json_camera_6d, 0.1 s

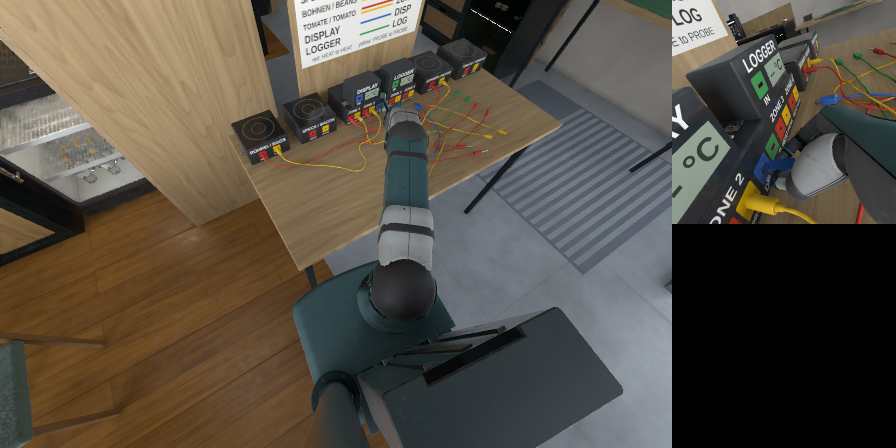R 201 -500 1101, -49 -37 79, 85 -39 35, 3, tips 15 36 123, 16 62 125, 6 45 63. Base. Head -22 62. Camera 1579, 0 -47 -88
{"arm": {"position": [0.201, -0.500, 1.101], "rotation": [-0.177, -0.846, -0.502, 0.855, -0.385, 0.348], "gripper": 0.003, "thumb": [0.015, 0.036, 0.123], "index": [0.016, 0.062, 0.125], "middle": [0.006, 0.045, 0.063]}, "base": [0.000, 0.000, 0.000], "head": [-0.385, 1.083]}

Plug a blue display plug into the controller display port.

{"arm": {"position": [0.195, -0.504, 1.104], "rotation": [-0.179, -0.845, -0.504, 0.852, -0.389, 0.350], "gripper": 0.000, "thumb": [0.019, 0.061, 0.112], "index": [0.021, 0.036, 0.113], "middle": [0.006, 0.046, 0.063]}, "base": [0.000, 0.000, 0.000], "head": [-0.385, 1.083]}
